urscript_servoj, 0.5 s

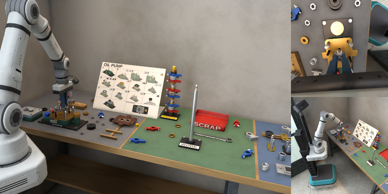R joints -40 25 115 0 39 -81, 421 300 912, 0 0 -100, -87 -50 0, 11. Torso joints 483. Base. Camera -112 -967 1459, 62 70 -35, 76 -65 3
servoj([-0.6919, 0.4449, 2.0121, 0.0067, 0.6851, -1.4079])
rq_move(229)
set_torso([0.483])
set_base([0.000, 0.000, 0.0000])

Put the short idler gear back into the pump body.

servoj([-0.6926, 0.4600, 2.0142, 0.0068, 0.6679, -1.4607])
rq_move(254)
